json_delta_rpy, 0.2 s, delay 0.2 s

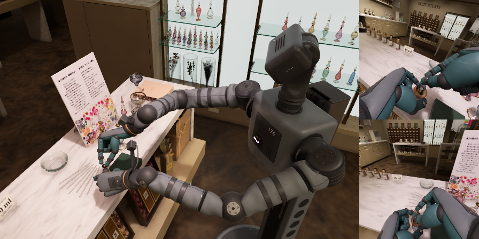R 606 -190 1028, 44 37 -82, 65 -76 0, 1, tips 16 34 125, 16 56 126, 7 45 63, -10 43 56, -22 42 51. L 607 -185 965, 0 -77 -64, -100 0 0, 18, tips 15 -25 124, 15 -70 125, 6 -45 63, -10 -43 56, -22 -42 51. Camera 626 526 1727, -30 -73 -61, -93 38 0

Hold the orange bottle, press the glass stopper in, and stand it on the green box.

{"right": {"grip": 0.10, "thumb": {"thumb_x": -0.2, "thumb_y": -4.3, "thumb_z": -1.0}, "index": {"index_x": -0.3, "index_y": 6.9, "index_z": -1.1}, "middle": {"middle_x": 0.0, "middle_y": 0.5, "middle_z": 1.8}, "ring": {"ring_x": 0.2, "ring_y": -1.3, "ring_z": 1.4}}, "left": {"grip": 0.03}}
